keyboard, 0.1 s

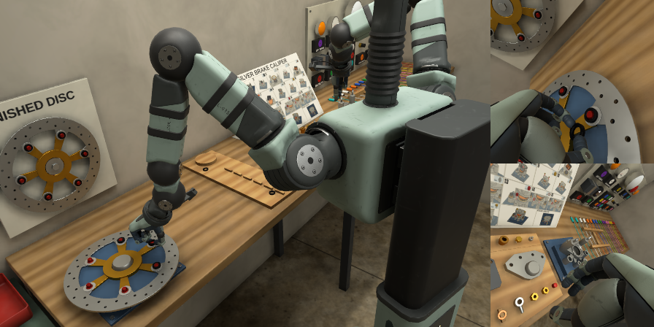R 282 439 1226, 0 100 0, 31 0 95, 23, tips 13 21 104, 20 58 105, 5 57 105, -9 34 55. L -278 604 704, 1 100 -1, 92 -1 -39, 7, tips 15 -25 90, 15 -53 91, 6 -38 53, -9 -36 47. Base. Camera 1511, -4 49 87, 100 8 0

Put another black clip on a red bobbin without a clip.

R> x1 L> a7 s22 q2 x7
